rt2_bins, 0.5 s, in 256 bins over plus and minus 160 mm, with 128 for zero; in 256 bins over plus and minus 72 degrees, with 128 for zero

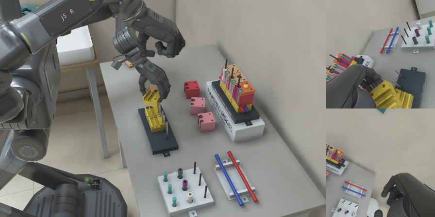R 424 -241 534, 0 0 -100, 100 0 0, 16, tips 17 25 106, 17 68 108, 6 43 74, -10 40 66, -21 39 60. L 407 38 175, -1 0 -100, -87 49 1, 51, tips 14 -13 124, 21 -80 125, 4 -79 126, -13 -79 121, -28 -76 109. Base. Camera 381 -965 1037, 5 73 -68, 100 -7 -1

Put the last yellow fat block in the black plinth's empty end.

0 128 127 128 128 128 128 213 128 128 128 128 128 128 128 128 128 128 128 128 128 128 128 146 86 118 129 127 180 159 128 128 128 128 128 128 128 128 128 128 128 128 128 128 128 128 128 128
